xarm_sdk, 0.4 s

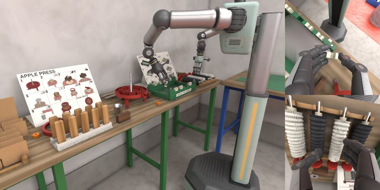R 323 -428 103, 3 1 -100, 13 99 1, 57, tips 0 -38 145, 23 36 147, 0 36 147, -23 36 147. L 444 140 135, -49 -17 -85, -31 95 -1, 27, tips 0 23 145, 23 -17 146, 0 -22 147, -23 -18 146. Base. Camera 41 1343 499, 41 -85 -34, -90 -43 -1
right.set_servo_cartesian([323.0, -428.1, 103.5, 179.3, 1.5, 172.7])
right.set_gripper_position(383)
right.move_thumb(0.0, -38.1, 144.8)
right.move_index(23.0, 36.2, 146.6)
right.move_middle(0.0, 36.3, 146.8)
right.move_ring(-23.0, 36.4, 146.7)
left.set_servo_cartesian([444.2, 140.1, 134.8, -179.3, -31.3, -162.3])
left.set_gripper_position(180)
left.move_thumb(0.0, 22.8, 144.9)
left.move_index(23.0, -16.9, 146.0)
left.move_middle(0.0, -21.6, 147.1)
left.move_ring(-23.0, -18.1, 146.3)
base.move(0.0, 0.0, 0.0)

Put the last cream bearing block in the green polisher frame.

right.set_servo_cartesian([315.6, -489.7, 97.6, 179.8, -0.1, 161.4])
right.set_gripper_position(388)
right.move_thumb(0.0, -38.5, 144.8)
right.move_index(23.0, 36.2, 146.5)
right.move_middle(0.0, 36.7, 146.8)
right.move_ring(-23.0, 36.4, 146.2)
left.set_servo_cartesian([421.6, 79.8, 132.3, -178.8, -29.9, -185.2])
left.set_gripper_position(82)
left.move_thumb(0.0, 20.2, 144.4)
left.move_index(23.0, -17.7, 146.8)
left.move_middle(0.0, -16.2, 145.8)
left.move_ring(-23.0, -18.6, 146.4)
base.move(0.0, 0.1, 0.0)
